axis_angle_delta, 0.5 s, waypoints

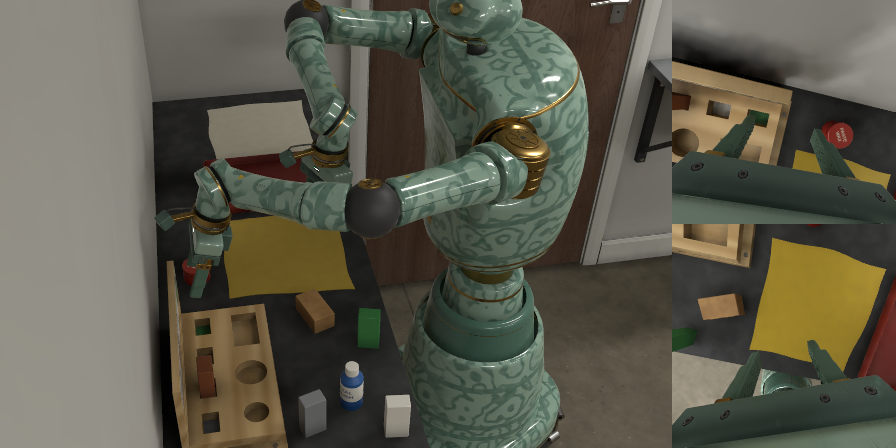R 402 83 980, 14 6 -99, 41 -91 0, 64. L 658 201 957, 29 1 -96, 1 -100 -1, 78. Base. Camera 613 1434 2047, -14 -77 -63, -98 17 0

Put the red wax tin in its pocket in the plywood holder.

right position: 0.0 0.0 0.0
left position: 0.1 -12.1 -4.1; rotation: -0.14 -0.67 -0.73 0.7
